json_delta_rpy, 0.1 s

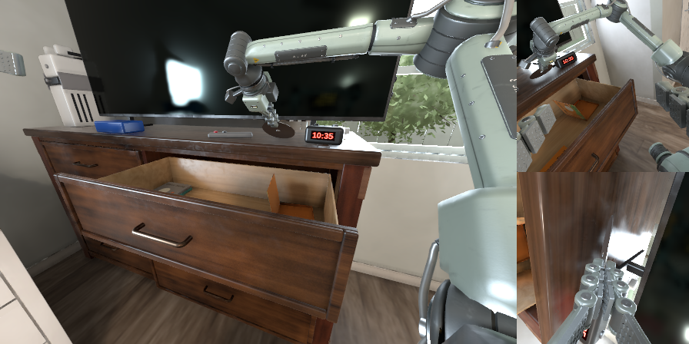R 582 -444 350, 37 -73 -58, 26 -52 82, 0. L 434 46 435, -26 -95 -20, -96 27 -3, 116. Camera 143 -55 389, 75 -56 -35, -60 -80 0

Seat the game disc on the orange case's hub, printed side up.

{"right": {"position": {"x": -6.0, "y": 6.7, "z": 1.9}, "rotation": {"roll": 0.0, "pitch": 0.0, "yaw": -0.5}}}
